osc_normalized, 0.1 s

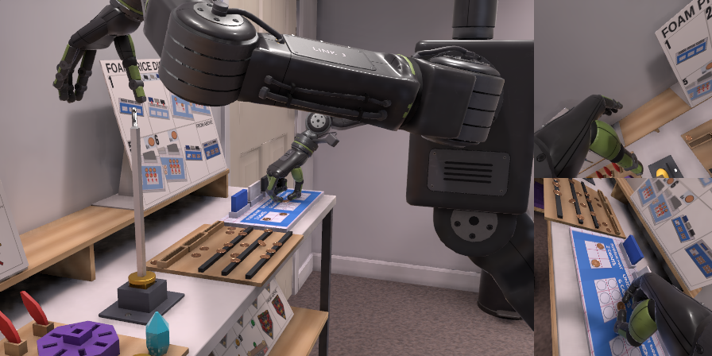R 434 -377 12, -1 -1 -100, 72 69 -1, 5, tips 17 32 106, 18 60 108, 7 45 64, -10 42 57, -22 41 52. L 563 189 324, 0 0 -100, -100 0 0, 96, tips 15 12 123, 21 -106 124, 4 -106 125, -13 -107 122, -28 -104 102. Base. Camera 45 958 395, 30 -93 -22, -95 -31 1

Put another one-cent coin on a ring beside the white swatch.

[0.000, 0.000, 0.000, 0.000, 0.000, 0.000, 1.00, 0.000, 0.000, 0.000, 0.000, 0.000, 0.000, 0.000, 0.000, 0.000, 0.000, 0.000, 0.000, 0.000, 0.000, 0.000, 0.000, 0.000, 0.000, 0.000, 0.000, 0.000, -1.00, 0.000, 0.000, 0.000, 0.000, 0.000, 0.000, 0.000, 0.000, 0.000, 0.000, 0.000, 0.000, 0.000, 0.000, 0.000, 0.000, 0.000, 0.000]
